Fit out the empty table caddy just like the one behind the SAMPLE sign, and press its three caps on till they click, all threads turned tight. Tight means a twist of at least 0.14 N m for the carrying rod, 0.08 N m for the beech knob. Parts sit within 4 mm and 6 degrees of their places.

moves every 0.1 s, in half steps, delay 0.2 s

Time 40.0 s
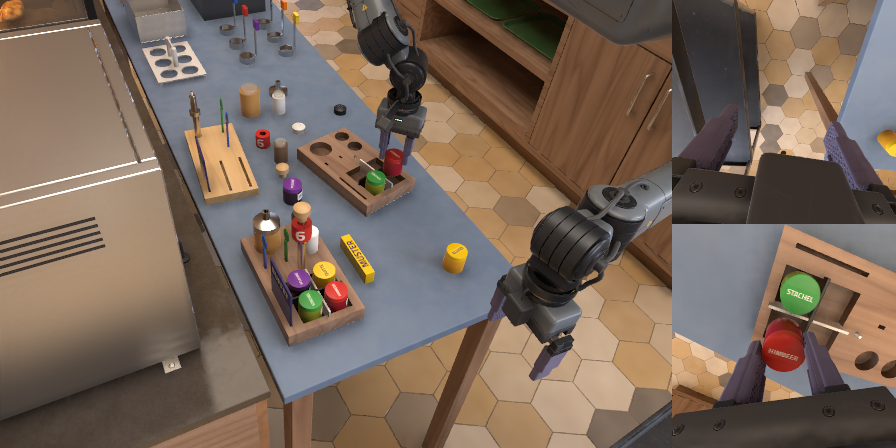C546 R540689491500600500406500533041e503578546 L572669361500600500462500592094e647620412

R500540500
R499530498
R500516500
hold
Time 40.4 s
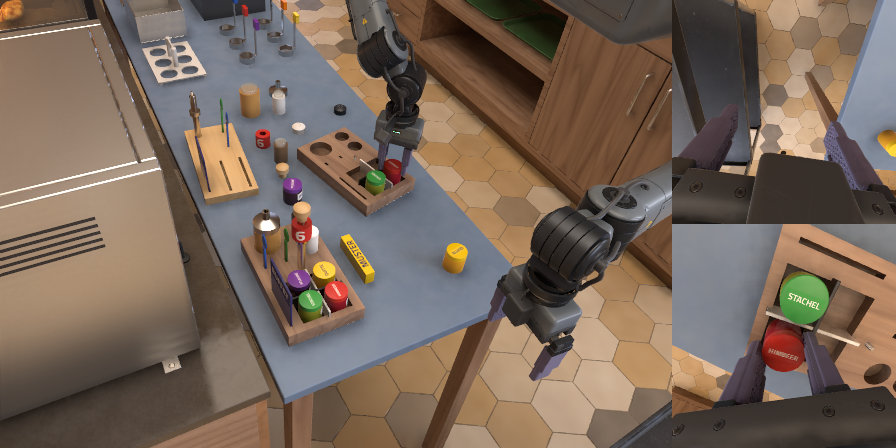C546 R540697491500600500406500533041e506582545 L572669361500600500462500592094e647620412

hold
R500502500500500500510
hold
hold
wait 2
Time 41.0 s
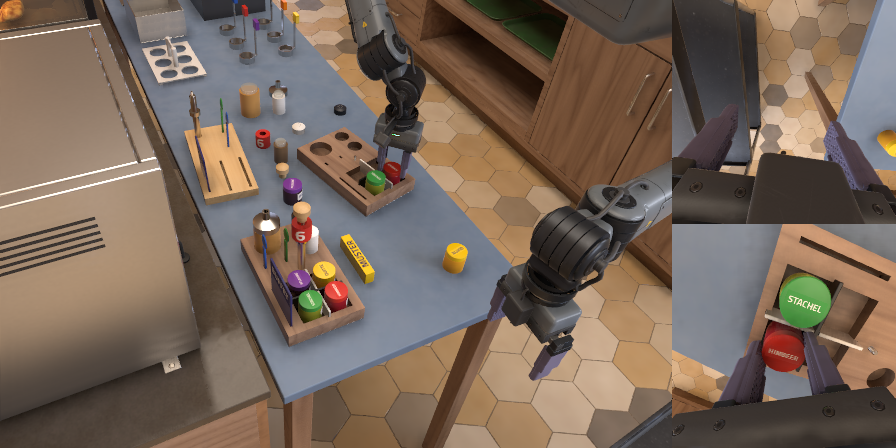C546 R540698492500600500406500533041e506583546 L572669361500600500462500592094e647620412

hold
R500492500
R500480500
R498472501
